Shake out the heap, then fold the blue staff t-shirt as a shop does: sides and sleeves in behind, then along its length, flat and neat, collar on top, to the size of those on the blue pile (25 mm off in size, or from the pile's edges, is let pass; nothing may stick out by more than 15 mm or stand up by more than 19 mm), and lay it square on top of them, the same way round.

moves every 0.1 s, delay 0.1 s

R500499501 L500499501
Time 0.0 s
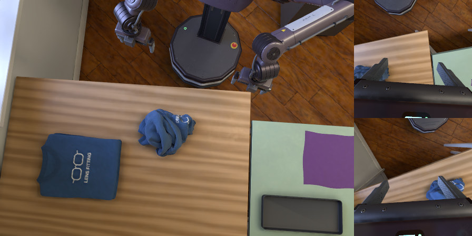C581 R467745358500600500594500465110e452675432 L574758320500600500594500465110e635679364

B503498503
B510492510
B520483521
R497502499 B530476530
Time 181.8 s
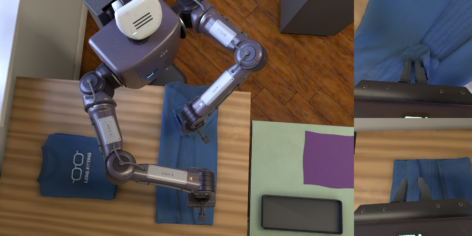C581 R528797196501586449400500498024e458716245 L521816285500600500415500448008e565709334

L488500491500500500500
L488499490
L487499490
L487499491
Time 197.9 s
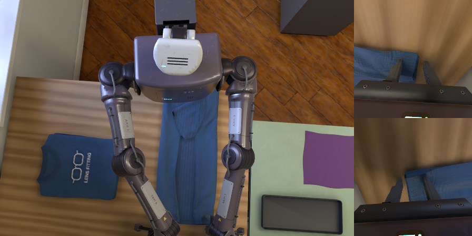C581 R487817181500600505507495600046e463729249 L538818177473596507493505400046e557735253

hold
hold
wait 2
R499500503
R500501503
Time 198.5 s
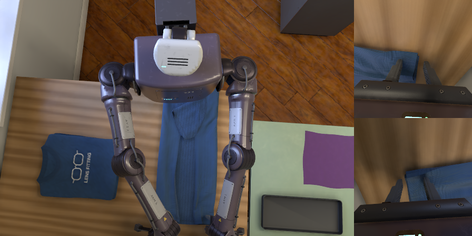C581 R487817181500600505507495600046e463729249 L538818177473596507493505400046e558735253

R500502503
hold
R499501503
R499502503
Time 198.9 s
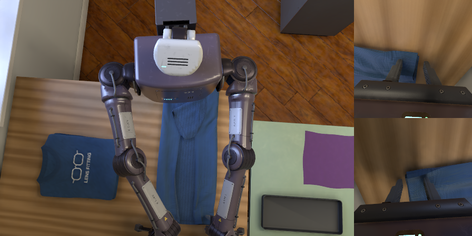C581 R487818181500600505507495600046e464730249 L538818177472596507493505400046e558735253

R499502503
R499501503
R499502503
hold
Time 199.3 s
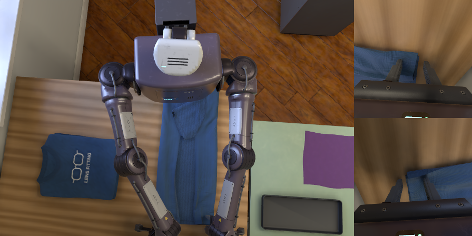C581 R487819180500600505507495600046e464731249 L538818177473596507493505400046e558735253

R499499503 L500499503
hold
hold
L500499504
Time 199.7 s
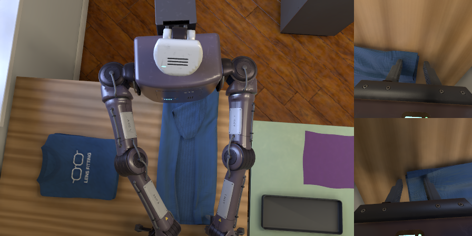C581 R487819180500600505506495600046e465731249 L538818177473596507493505400046e558735253

hold
hold
R499500504
L500500503
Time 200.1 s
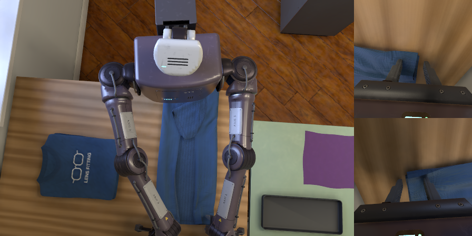C581 R487819180500600505506495600046e465731249 L538818177473596507493505400046e558735253

R499501504
hold
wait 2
R499501505500500500460 L500500505500500500460
R499501507500500500460 L500500508500500500460
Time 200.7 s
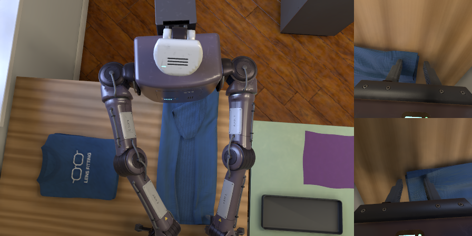C581 R487819181500600505507495600046e464730249 L538818177473596507493505400046e558735253

R499501509500500500460 L501500509500500500460
R500500511 L501500510
R500500510500500500460 L500500511
R500501509 L500500510500500500460
